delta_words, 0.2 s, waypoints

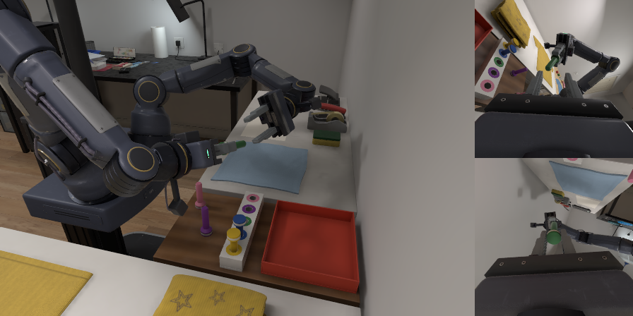R -29 315 578, 63 23 75, -76 41 51, 27. L 37 314 668, -64 9 -77, -38 -90 21, 44. Base. Camera 529, 0 51 86, 100 1 0

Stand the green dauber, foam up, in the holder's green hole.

R right 6 down 7 near 9 tipnear 7 tipleft 6 close 27 L right 5 down 3 away 6 tipaway 6 tipright 4 B500500500
